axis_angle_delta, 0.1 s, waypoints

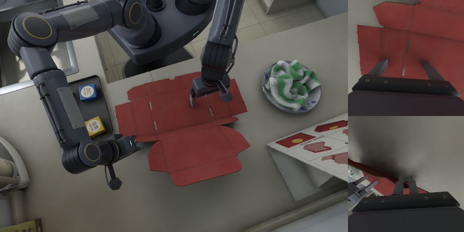R 463 -436 28, 7 56 -82, -29 -78 -56, 14. L 470 -145 16, 9 -4 -99, -34 -94 0, 100. Base. Camera 659 -453 748, -27 22 -94, 63 78 0

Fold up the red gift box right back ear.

right position: -2.6 1.9 1.1; rotation: -0.40 -0.76 -0.51 10.3
left position: 0.0 0.0 -1.0; rotation: 0.00 -0.82 0.57 0.2
base: 0.0 0.0 0.0
